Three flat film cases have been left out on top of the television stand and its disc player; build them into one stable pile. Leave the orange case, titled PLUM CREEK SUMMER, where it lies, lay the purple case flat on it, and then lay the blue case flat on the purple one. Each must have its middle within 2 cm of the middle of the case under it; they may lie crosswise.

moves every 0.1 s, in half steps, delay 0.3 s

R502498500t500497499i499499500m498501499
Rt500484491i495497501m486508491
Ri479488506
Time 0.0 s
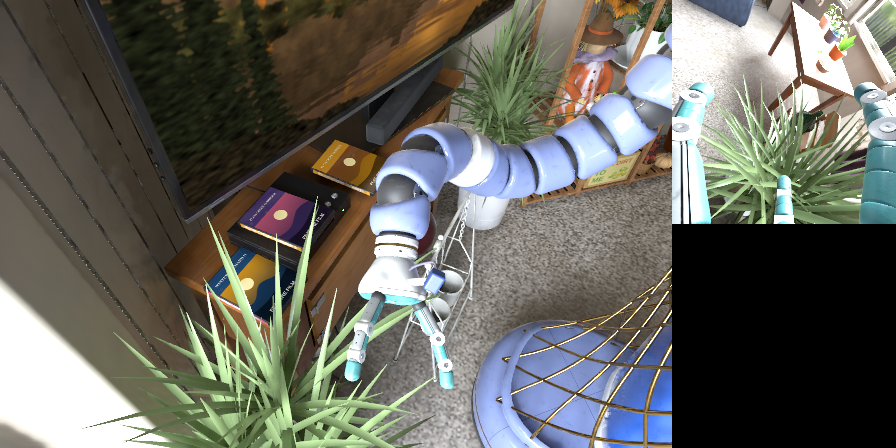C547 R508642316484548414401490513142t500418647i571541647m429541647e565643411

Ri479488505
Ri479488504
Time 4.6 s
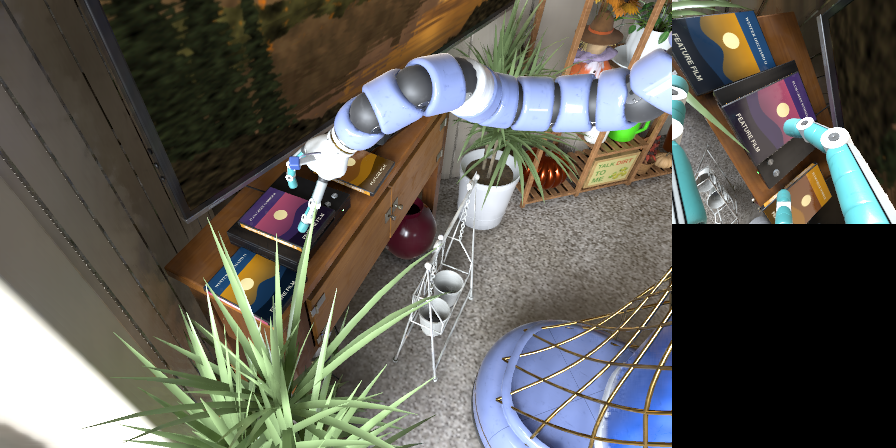C547 R470655422439577517494474596120t500401638i507504646m415549638e564625444

R469594532
R484568513504500501500
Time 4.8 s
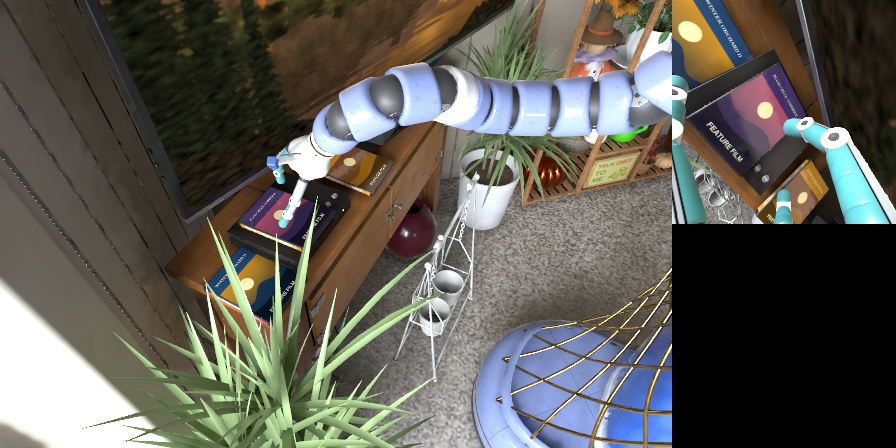C547 R462659430443578527506471596120t500401638i507504646m415549638e559624437

Re500538486
hold
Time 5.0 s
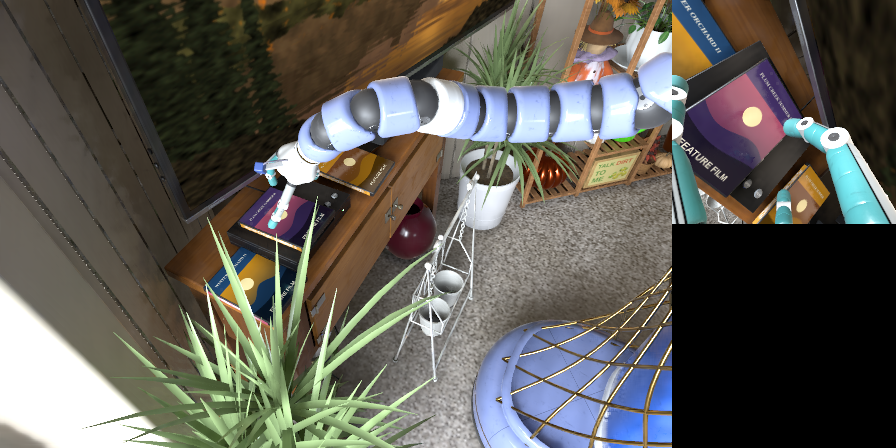C547 R457666435445577531510469595120t500401638i507504646m415549638e557627434

R502504498
hold
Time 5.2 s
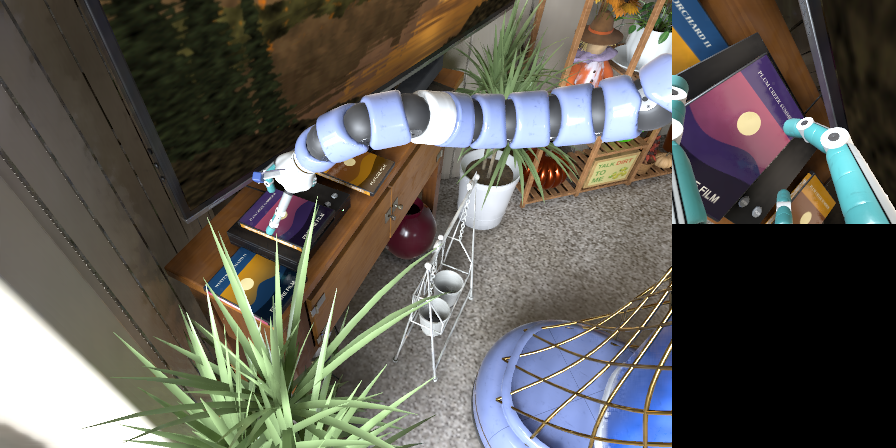C547 R455673437445577531510469594120t500401638i507504646m415549638e557630432

hold
R491516495
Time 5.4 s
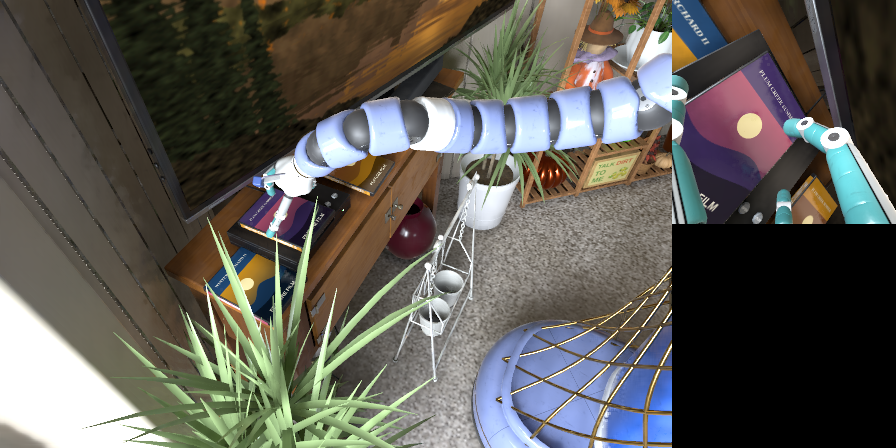C547 R455675437445577532510468594120t500401638i507504646m415549638e557632431

R483530493
R483540493
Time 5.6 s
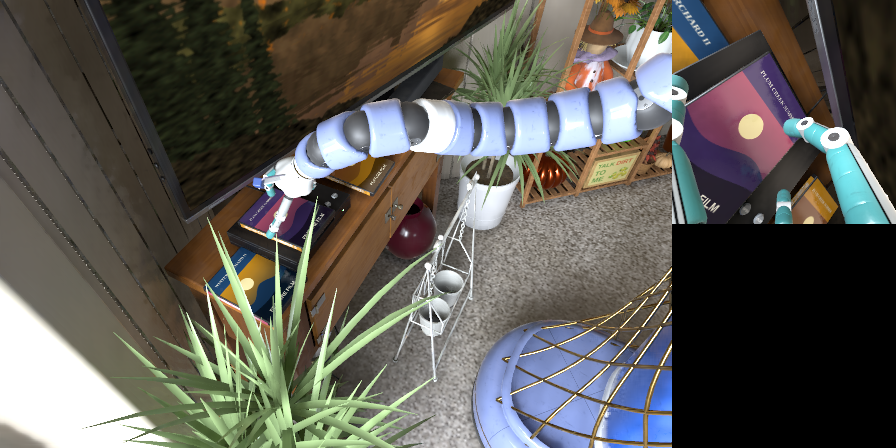C547 R454675437445577532510468594120t500401638i507504646m415549638e557633431

R491538495
R498524498
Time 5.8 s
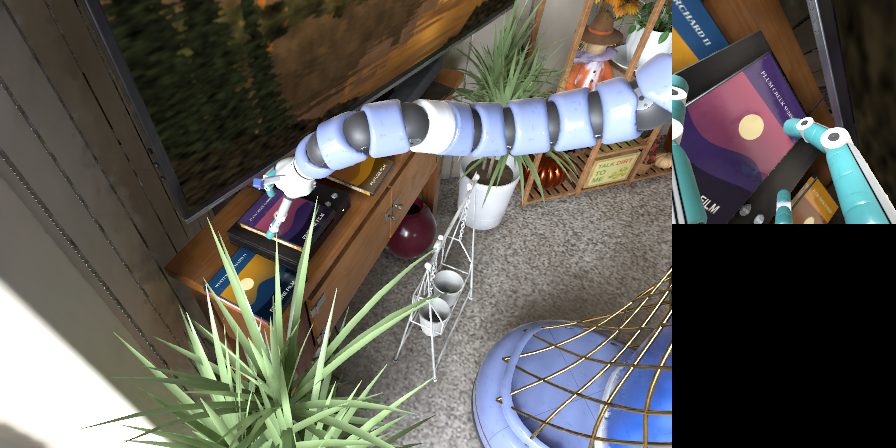C547 R454676437444577532510468594120t500401638i507504646m415549638e557633431

R502510500
hold
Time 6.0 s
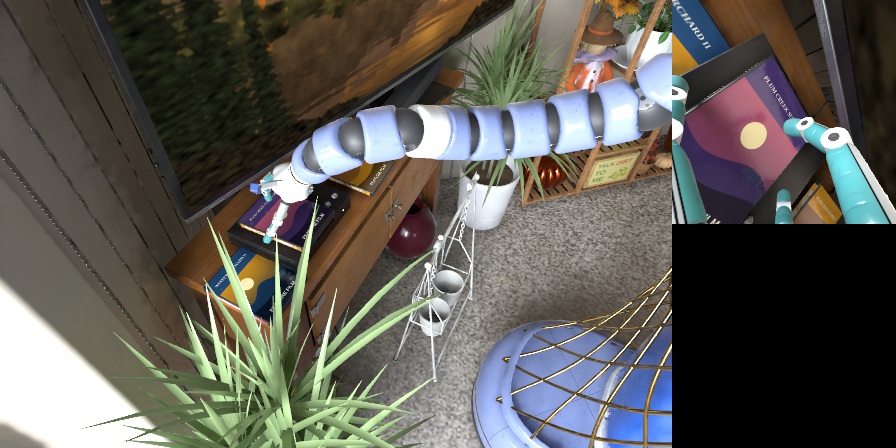C547 R452679436445577532510468594120t500401638i507504646m415549638e556634428

hold
hold
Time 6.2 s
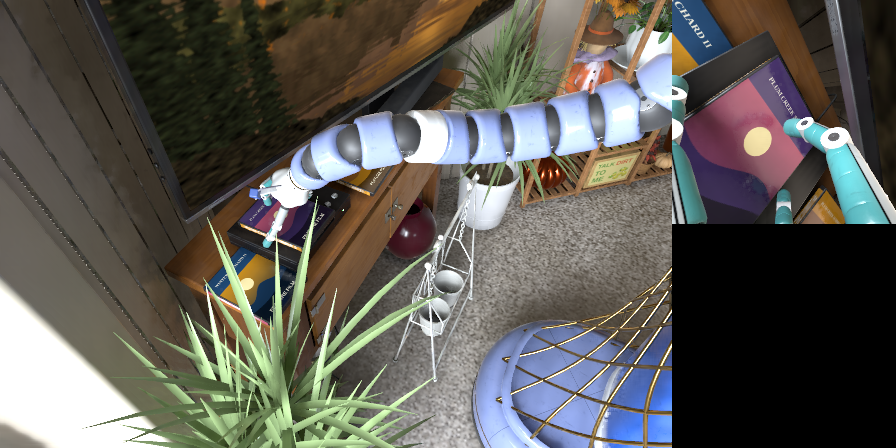C547 R451682436444577532510468594120t500401638i507504646m415549638e555635427

hold
Rt500523509i497498501m518490509
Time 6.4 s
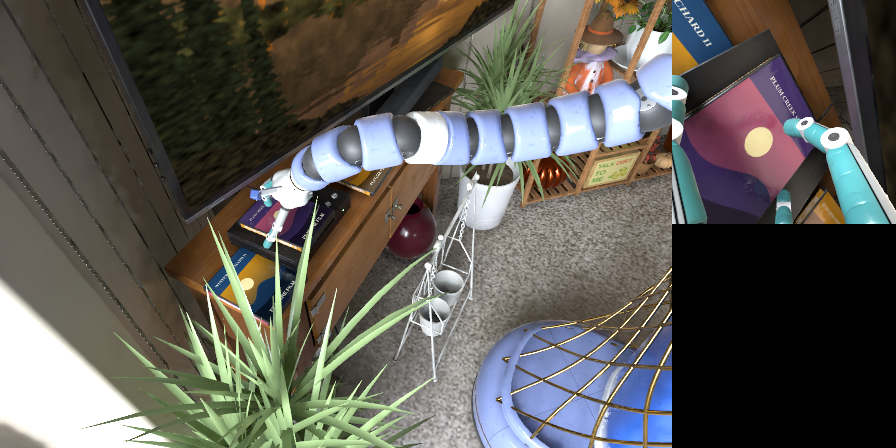C547 R452682436444577532510468594120t500401638i507504646m415549638e556635427

hold
Rt500521507i497498500
Rt500512504i495497497m510493505
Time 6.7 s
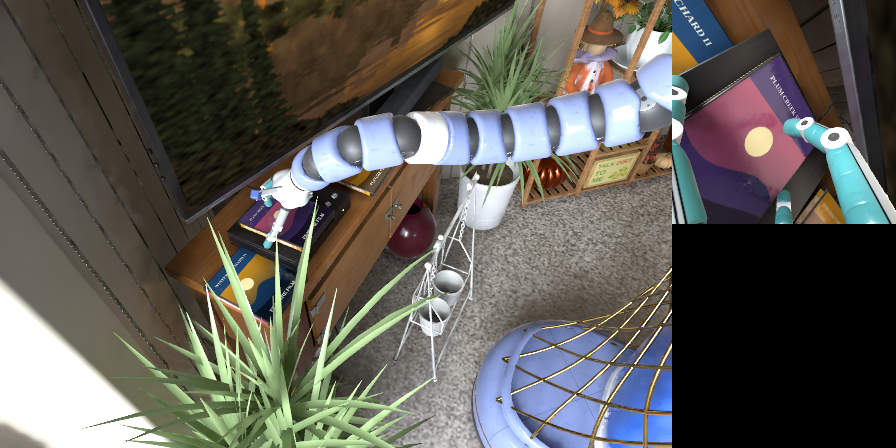C547 R452682436444577532510468594120t500402638i507504646m416549638e556636427

Rt500518505i488493491m519484508
Rt500526505i481489485m530477509
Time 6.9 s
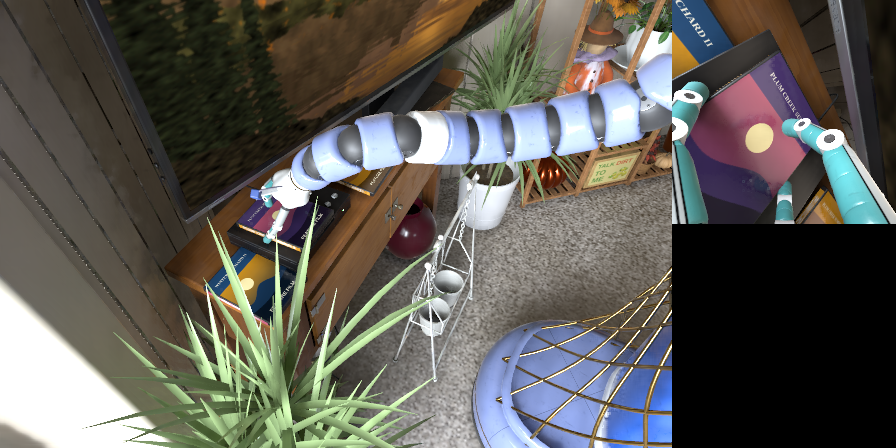C547 R452682436444577532510468594101t500416644i505503647m426545644e556635428

R502494500t500528505i483490486m533474508
R504484497i490494492m529472508
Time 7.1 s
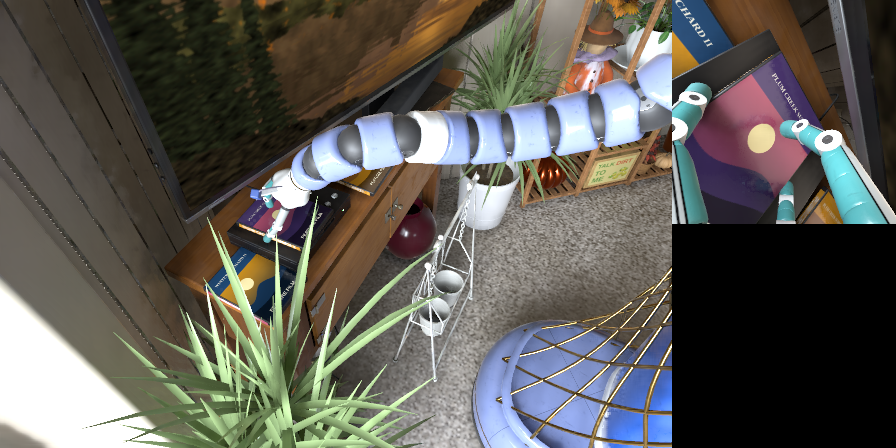C547 R452682436444577532510468594098t500417645i502501646m427547643e556636428

R505470495i498499498m526468507
R509458492500500502500i501501501m524466507
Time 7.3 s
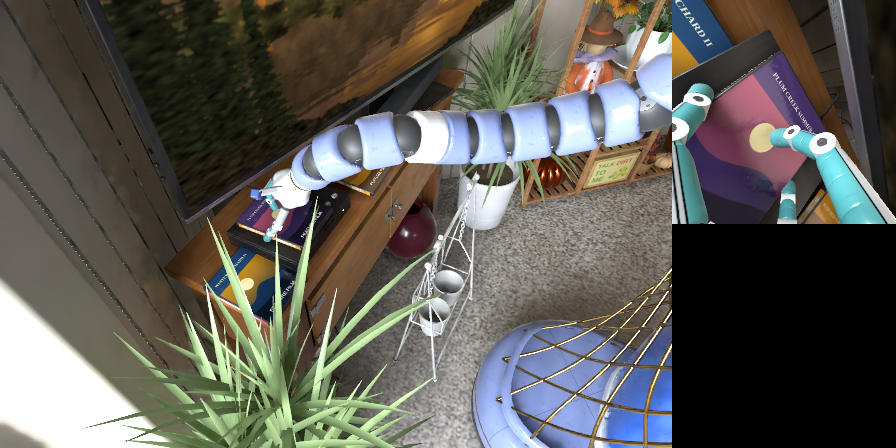C547 R452682436444577532510468594102t500420645i490495637m430549644e556636428

R507458495
Rt500526504m524465507
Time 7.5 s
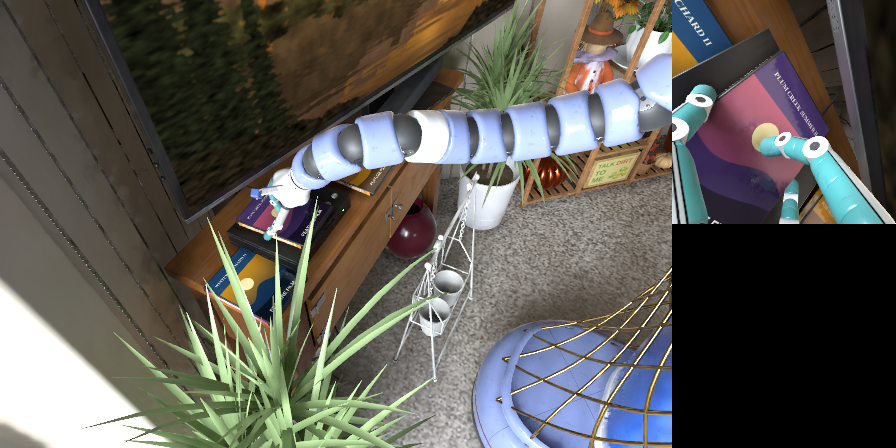C547 R452681436444577532510468594105t500421645i484491632m432551644e556635428

hold
hold
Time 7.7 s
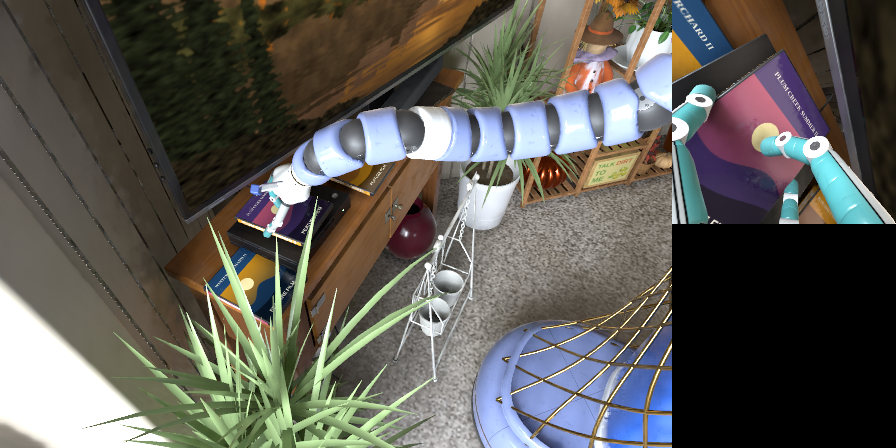C547 R453677436444576532510468594104t500421645i485492632m432551644e556634428

Rm523464507
hold
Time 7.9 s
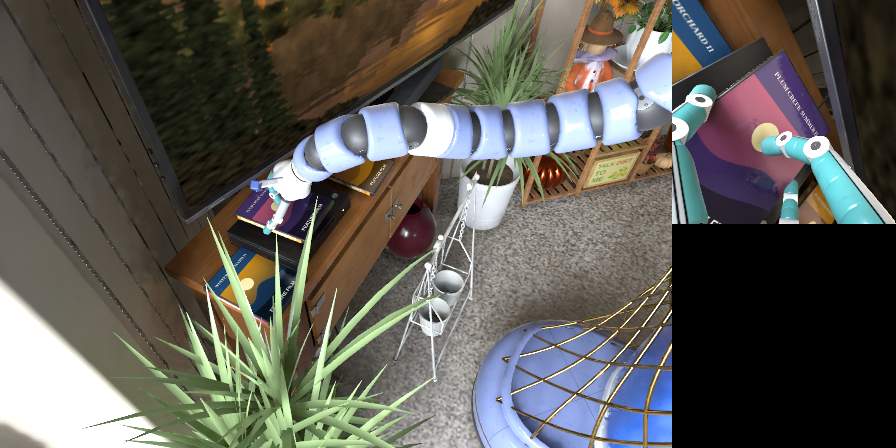C547 R453675436444576532510468594104t500421645i486492633m432551644e556634429

R506498501
R521500515498500498500
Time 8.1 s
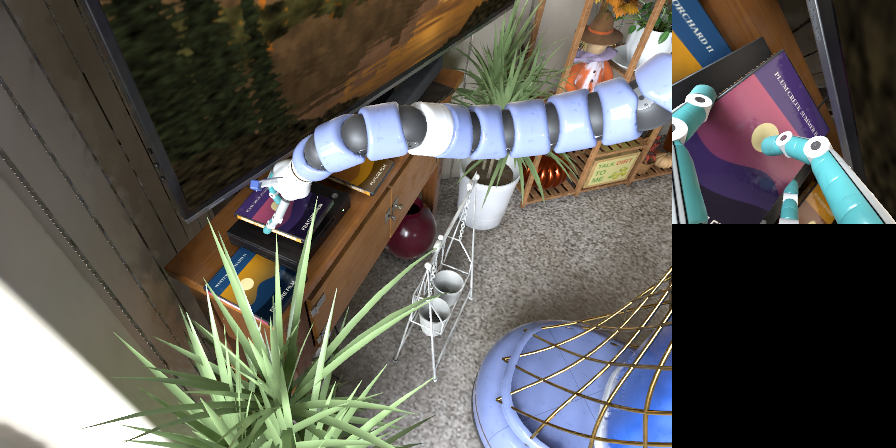C547 R453675436444576532510468594104t500421645i486492633m432550644e556633429

R540500536495500497500t501526505m524464508
R563500563493502495500
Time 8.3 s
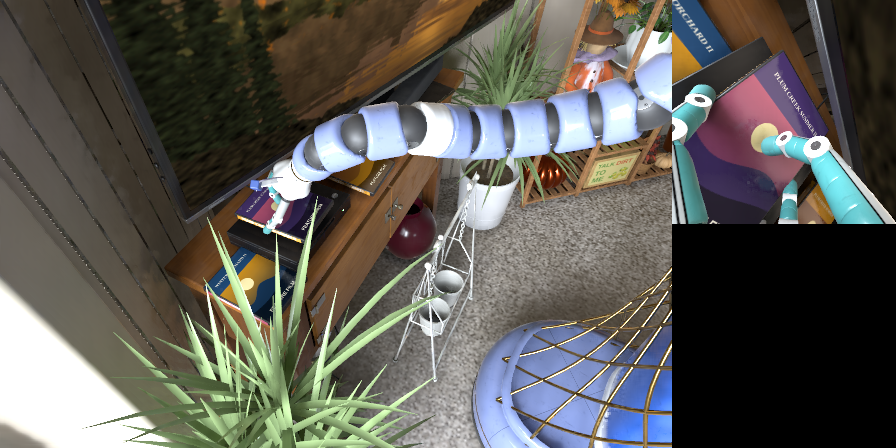C547 R453675436444576532510468594104t500421645i486492633m431550644e556633429

R579500584493502495500t501526504m524463507
R590502601493502495500e564510629
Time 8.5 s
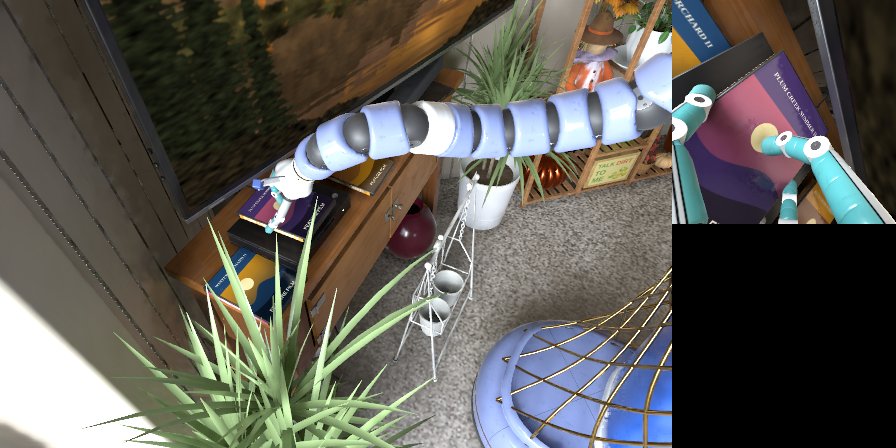C547 R455676437444577532510468594104t500421645i486492633m431549644e557634431

R591502611495502497500t501526505e572508632
R590504613498502498500e578506627
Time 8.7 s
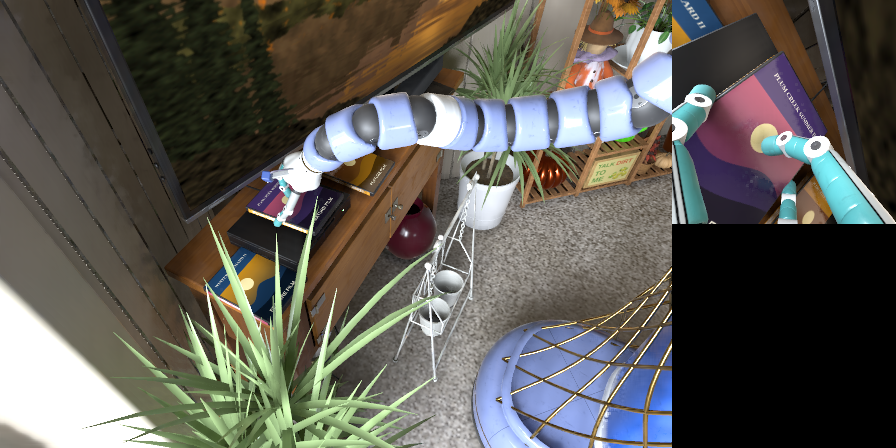C547 R460675443445578530510470595105t500421645i486492633m429549644e560635437

R588508615500502502500
R584510618505502505500
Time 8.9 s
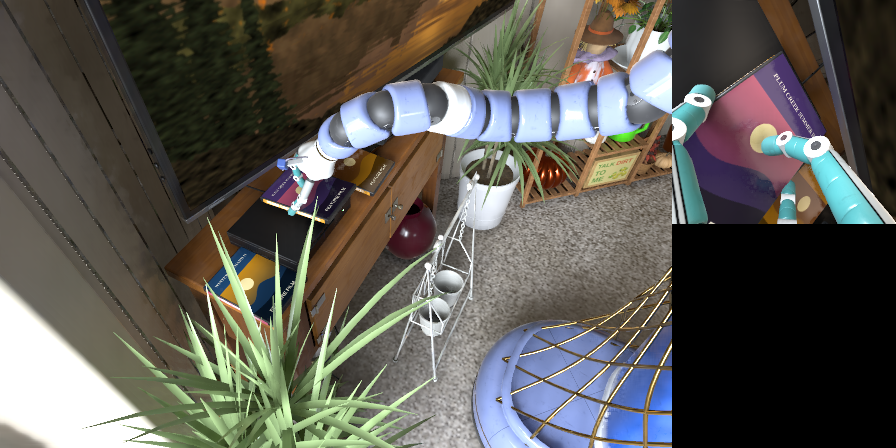C547 R468675451446579529510472595105t500420645i486492633m429548644e565637448

R582514616508502509500
R574524607512502510500e599522583
